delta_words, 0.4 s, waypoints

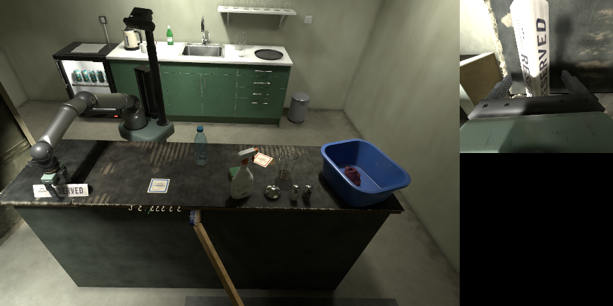R -751 910 803, 0 100 0, -6 0 100, 104. Base. Camera 934, 2 64 77, 100 -4 0

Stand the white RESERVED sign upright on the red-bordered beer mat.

R right 1 down 13 tipaway 0 B500500500
